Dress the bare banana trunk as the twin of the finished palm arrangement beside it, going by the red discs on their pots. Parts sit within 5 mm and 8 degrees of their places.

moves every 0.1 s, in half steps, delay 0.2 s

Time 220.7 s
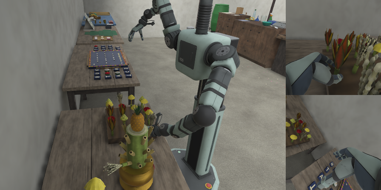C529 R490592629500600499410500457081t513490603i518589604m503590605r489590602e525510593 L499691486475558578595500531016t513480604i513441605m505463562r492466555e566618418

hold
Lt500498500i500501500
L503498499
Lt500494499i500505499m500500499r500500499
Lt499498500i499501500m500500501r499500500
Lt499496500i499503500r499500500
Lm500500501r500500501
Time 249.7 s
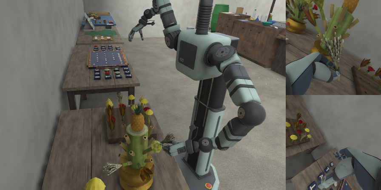C529 R490592628500600499410500457081t513490603i518589604m503590605r489590602e525510593 L531672431428522566564482575002t513472604i513453605m505462553r492464547e604603402

L513460402522456504500e537472496
L507456410523460502500
L500454425521466501500
L492456438518472500500
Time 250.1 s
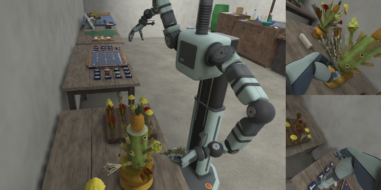C529 R490592628500600499410500457081t513490603i518589604m503590605r489590602e525510593 L534664408410509542538469587002t513472604i513453605m505462553r492464547e612597401

L486462451515476496500
L480472468513480495500
L477484483510484498500
L486494493507490499500
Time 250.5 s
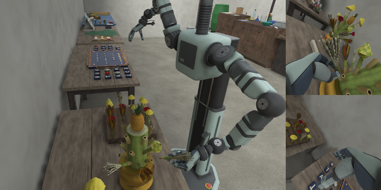C529 R490592628500600499410500457081t513490603i518589604m503590605r489590602e525510593 L531656394403505523519457588002t513472604i513453605m505462553r492464547e616590400

L496498498
hold
L502498501
hold
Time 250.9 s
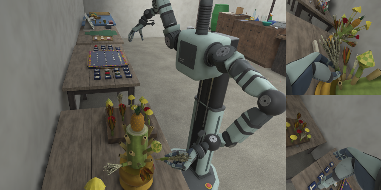C529 R490592628500600499410500457081t513490603i518589604m503590605r489590602e525510593 L529654392402505517513453587002t513472604i513453605m505462553r492464547e615589399

hold
L501500503
L500500504
hold
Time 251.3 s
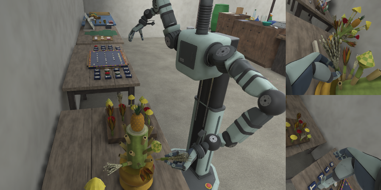C529 R490592628500600499410500457081t513490603i518589604m503590605r489590602e525510593 L528654393402505517513453587002t513472604i513453605m505462553r492464547e615590399

hold
L502498501
hold
L498502504
L492508507498500499500
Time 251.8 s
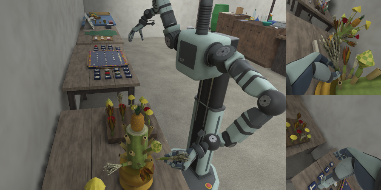C529 R490592628500600499410500457081t513490603i518589604m503590605r489590602e525510593 L528655393402505517513453587002t513472604i513453605m505462553r492464547e615590399

L488512507499500497500
L488510507
L490506506
L494506508
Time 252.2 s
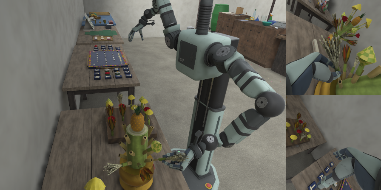C529 R490592628500600499410500457081t513490603i518589604m503590605r489590602e525510593 L526657394402507517512453588002t513472604i513453605m505462553r492464547e612592399

L494506508
L495506506
L496504503
L499502502
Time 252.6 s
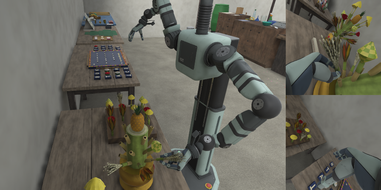C529 R490592628500600499410500457081t513490603i518589604m503590605r489590602e525510593 L524658396402507517512453588002t513472604i513453605m505462553r492464547e610594399

hold
hold
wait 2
L492506507
L483512512
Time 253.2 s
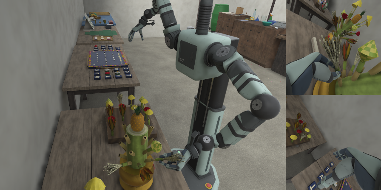C529 R490592628500600499410500457081t513490603i518589604m503590605r489590602e525510593 L524659396402507517512453588002t513472604i513453605m505462553r492464547e610594399

L481516513
L483514512t500493498i501507498
L489510510t500498499i500502499
Lt500501500i500499500
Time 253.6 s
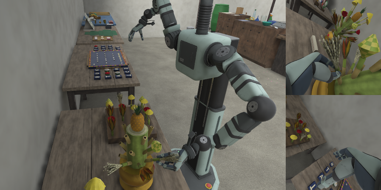C529 R490592628500600499410500457081t513490603i518589604m503590605r489590602e525510593 L520662398402507517512453588002t513472604i513453605m505462553r492464547e605598400

L499500502
L499500502t500501500i500499500
Lt500501500i500499500
Lt500503500i500497500
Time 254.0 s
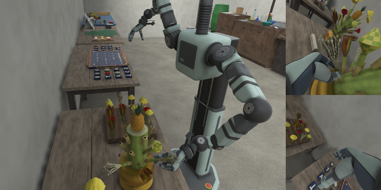C529 R490592628500600499410500457081t513490603i518589604m503590605r489590602e525510593 L519663399402507517512453588004t513473604i513451606m505462553r492464547e605598400

Lt500507500i499491499m500501502r500501502
Lt500508500i499490500m500501504r500501504
Lm500501506r500501504
Lt500502500m500500505r500501505
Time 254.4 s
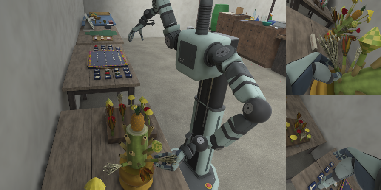C529 R490592628500600499410500457081t513490603i518589604m503590605r489590602e525510593 L519663399402507517512453588010t513477604i513446605m505463554r492465548e604598400

L504498500i500499500r500501505
L523498498m500500502
L544498496498502499500m500500502
L554502508496506498500
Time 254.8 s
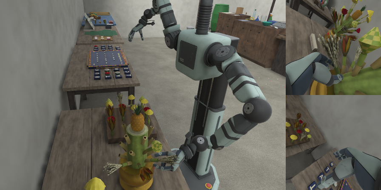C529 R490592628500600499410500457081t513490603i518589604m503590605r489590602e525510593 L519662399402506517512453588017t513481604i512440605m505463559r492466554e606598400

L552506527493512497500m500500502
L533514560487522494500
L511522594482532491500
L495526613479538492500e485530508
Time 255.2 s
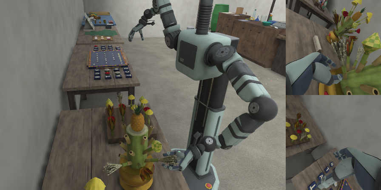C529 R490592628500600499410500457081t513490603i518589604m503590605r489590602e525510593 L530664402403510524517457589017t513481604i513440605m505463561r492466555e610597400

L490526619478542494500
L489524621480544495500
L489522621479544497500
L486520622478546500500
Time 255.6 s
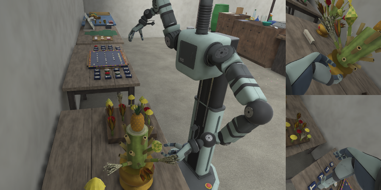C529 R490592628500600499410500457081t513490603i518589604m503590605r489590602e525510593 L529670428415520548541468586017t513481604i513440605m506464562r492466555e605604402

L484518623479548503500
L481518619477548502500e455526512
L479518618477548502500
L477518618475546501500
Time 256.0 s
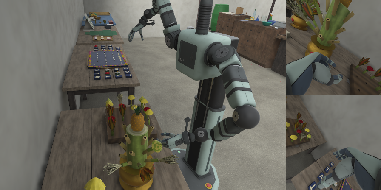C529 R490592628500600499410500457081t513490603i518589604m503590605r489590602e525510593 L526674455436530571569481570017t513481604i513440605m506464562r492466555e595611405

L475520617472542502500
L474522616471538501500
L473526607471532500500
L475528590477524498500e442526543
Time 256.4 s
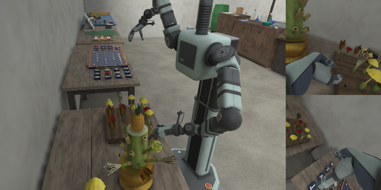C529 R490592628500600499410500457081t513490603i518589604m503590605r489590602e525510593 L522680481461544581589494546017t513481604i513440605m506464562r492466555e580616411

L477530576481516498500
L483530558487508498500
L488530548
L493524534
